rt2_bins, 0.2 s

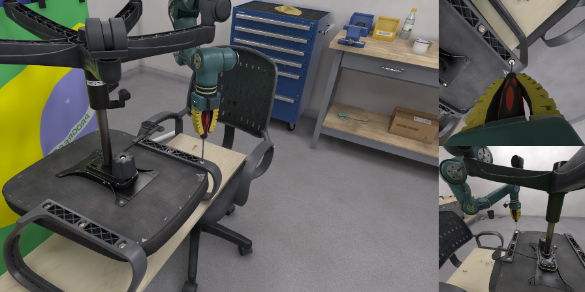R 114 -158 890, 2 -3 -100, 45 89 -2, 14. Base. Camera 529 -955 1425, -34 76 -55, 89 45 7

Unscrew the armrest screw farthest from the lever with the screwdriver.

0 128 128 128 129 128 219 244 128 128 128
